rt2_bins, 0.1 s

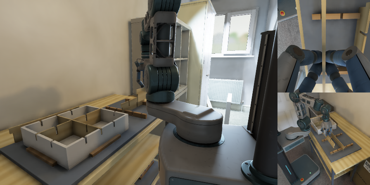R 297 -334 1019, 0 -1 -100, 46 -89 1, 6, tips 0 -12 156, 12 0 157, 0 13 157, -12 0 157. Base. Camera 128 502 1189, 24 -94 -23, -97 -25 -1

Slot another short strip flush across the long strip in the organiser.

0 139 140 132 129 128 111 255 128 128 128 128 128 128 128 128 128 128 128 128 128 128 128
